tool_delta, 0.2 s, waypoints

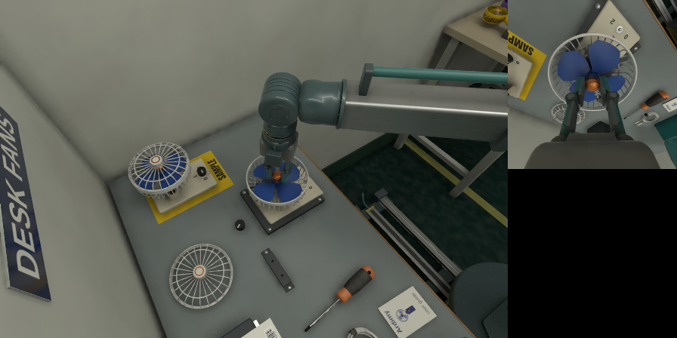R 32 582 394, 0 100 0, 95 0 -30, 25. Base. Camera 1518, -3 82 57, 100 4 0

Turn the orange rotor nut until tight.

R500500501500500573475 B500500500
